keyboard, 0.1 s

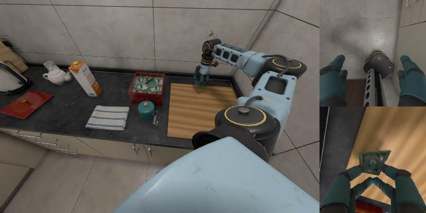R 261 455 567, 0 100 0, 32 0 -95, 8, tips 19 -12 131, 19 13 131, -19 7 128, -19 -6 128. L -464 358 -155, 0 100 0, 14 0 99, 112, tips 19 66 131, 19 -66 131, -19 -66 131, -19 66 131. Base. Head -40 52. Camera 1299, 0 78 62, 100 0 0

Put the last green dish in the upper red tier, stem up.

R> a23 r7 s2 q9 x8 thumb 0 -1 0 index 0 1 1 middle 0 1 1 ring 0 -1 0
